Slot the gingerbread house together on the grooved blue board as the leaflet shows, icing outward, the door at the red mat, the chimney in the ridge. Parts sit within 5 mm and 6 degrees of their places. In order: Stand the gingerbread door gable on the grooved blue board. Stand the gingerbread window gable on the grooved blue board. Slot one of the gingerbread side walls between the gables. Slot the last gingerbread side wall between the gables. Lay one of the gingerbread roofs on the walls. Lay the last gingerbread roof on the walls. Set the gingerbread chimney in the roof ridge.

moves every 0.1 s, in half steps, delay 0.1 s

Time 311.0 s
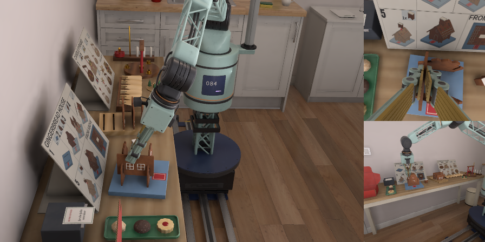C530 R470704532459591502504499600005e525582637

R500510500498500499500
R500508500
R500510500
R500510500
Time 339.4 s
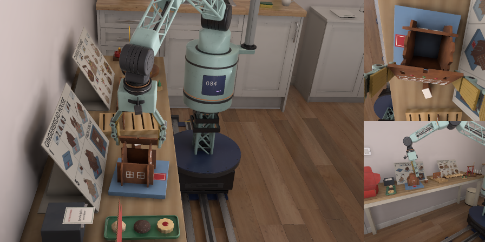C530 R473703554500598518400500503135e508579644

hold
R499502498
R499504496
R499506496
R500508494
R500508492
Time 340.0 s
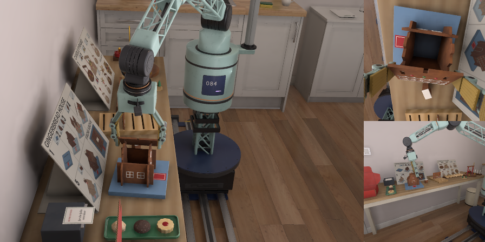C530 R473704553500598518400500503135e507580643

R500508492
R498508491
R498508493
R500506494
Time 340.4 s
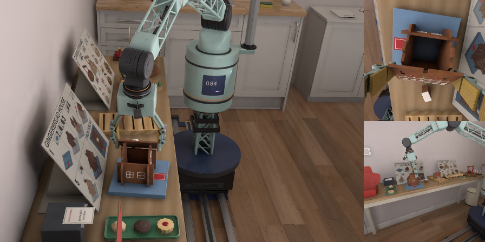C530 R473706551500598518400500503135e507583642

R501502496
R501502498
hold
hold
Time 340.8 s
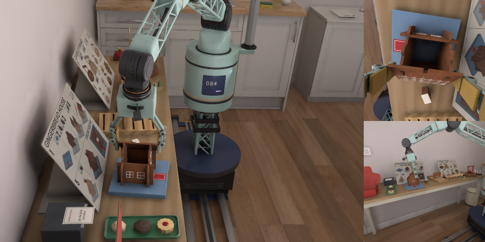C530 R473707550500598518400500503135e507584641

R501500498500500500516
hold
hold
hold
hold
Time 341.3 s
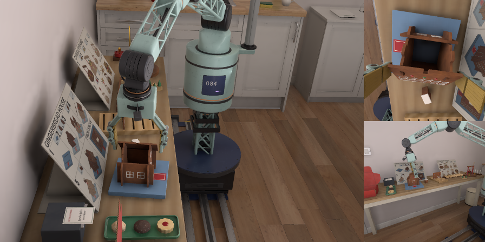C530 R473707550500598518400500503149e507584641

hold
R500496500
R501488498
R499476496
R500466494
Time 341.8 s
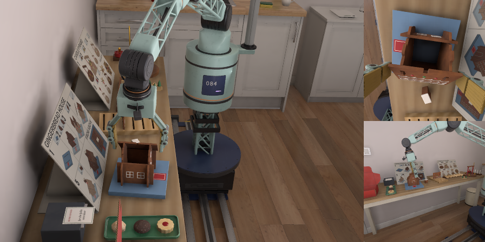C530 R473706550500598518400500503151e507584641

R500456494499500502500
R499450498499498504500
R498450522499490512500
R496460549500482521500
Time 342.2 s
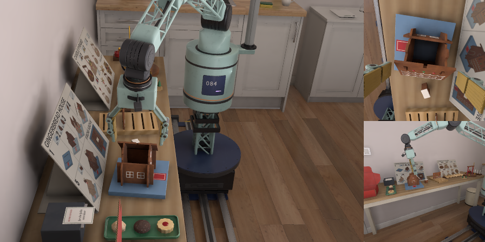C530 R473696549499599517400498503151e509580643

R497470570501476527500
R492484579504470530503
R490494585506462531503
R493498583506456531500
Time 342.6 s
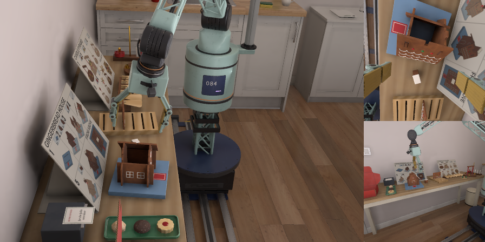C530 R471691563479597515403481486151e518559653

R492502585506450529500
R492504587507446525500
R491510591512442522500
R489514595515438521504
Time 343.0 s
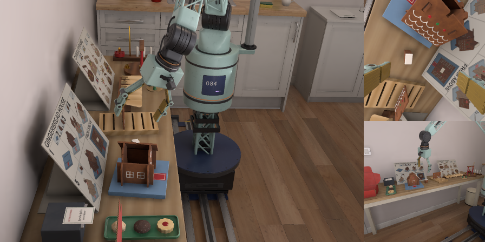C530 R469691581456590505420463452154e527541666

R489518597520438518500
R490520601527440516500
R487524602531442515500
R482528607535444516500
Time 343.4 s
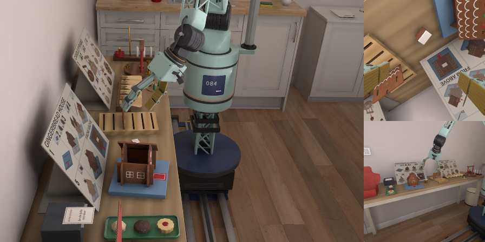C530 R467694599445583492453462420158e530530677

R477534608537450517500
R477540602537456515500
R475540588532466511500
R471540573527476508500
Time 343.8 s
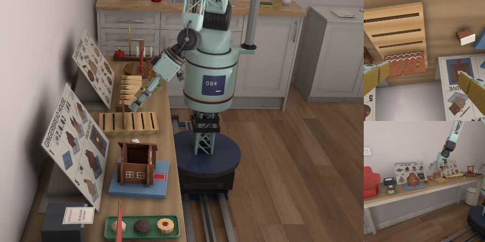C530 R463702624439578487501484401158e527527680

R474538549519486506500
R478532527513494504500
R484520512
R491512504504502501500
